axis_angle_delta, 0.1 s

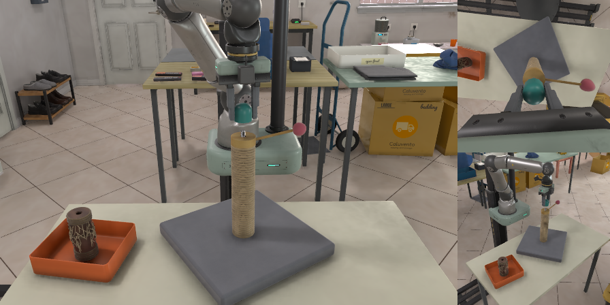R 490 0 356, 0 0 -100, -17 99 0, 40. Base. Camera 1335 -32 641, -91 0 -41, 1 100 -2

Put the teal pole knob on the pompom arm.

position: 0.0 0.0 -0.2; rotation: 0.43 -0.63 0.65 0.3; gripper: 3.0
